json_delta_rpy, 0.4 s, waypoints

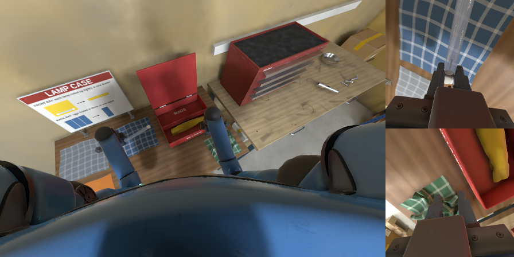R 431 -129 137, 8 0 -100, 100 0 8, 30. L 428 402 104, 22 13 -97, -83 -50 -26, 21. Base. Head -6 63. Camera 93 -6 860, 45 -5 -89, -10 -99 0

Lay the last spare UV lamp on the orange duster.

{"right": {"position": {"x": -0.2, "y": -0.1, "z": -0.2}}, "left": {"position": {"x": 32.7, "y": -38.4, "z": 0.1}, "rotation": {"roll": -0.3, "pitch": -0.3, "yaw": -4.7}, "grip": 0.15}, "base": {"forward": -2.7, "left": 1.7, "turn_left": 4.4}}
